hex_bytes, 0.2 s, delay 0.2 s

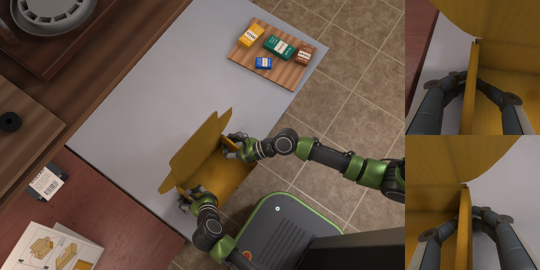R 94 1218 376, -57 69 45, 61 -2 80, 4, tips 0 -17 144, 12 5 147, -12 4 145. L -51 1222 185, -51 78 36, 62 3 79, 5, tips 0 9 142, 12 -12 145, -12 -13 145. Base. Camera 1994, 0 95 31, 100 0 0

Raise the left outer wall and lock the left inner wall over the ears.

7C17F88347C88317E8FF38007F380080081180180080F8007CA80683081388681EFFF80081F8058007F08028007F1801800800800
